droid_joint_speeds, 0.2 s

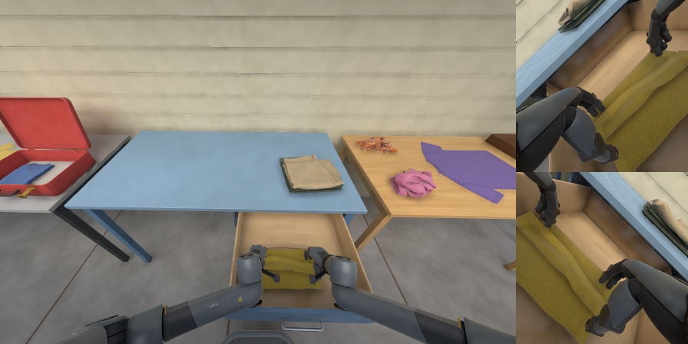R joints 4 60 -64 107 -3 -40 73, 387 -227 731, -13 -2 -99, 98 15 -13, 68, tips 17 4 124, 27 89 124, 6 89 124, -16 89 121. L joints 12 24 -70 93 -10 -60 69, 396 -9 730, -12 1 -99, -97 20 12, 68, tips 17 -5 123, 27 -89 125, 6 -89 124, -16 -89 122. Torso joints 746. Base. Head 0 43. Camera 133 0 1506, 73 0 -68, 0 -100 0

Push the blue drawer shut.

[-0.02, 0.03, 0.00, 0.05, 0.02, -0.02, 0.00, 0.29, 0.000, 0.000, 0.000, 0.000, 0.000, 0.000, 0.000, 0.000, 0.000, 0.000, 0.000, 0.000, -0.02, 0.02, 0.00, 0.05, 0.01, -0.02, -0.01, 0.29, 0.000, 0.000, 0.000, 0.000, 0.000, 0.000, 0.000, 0.000, 0.000, 0.000, 0.000, 0.000, 0.000, 0.000, 0.000, 0.00, 0.00, 0.00]
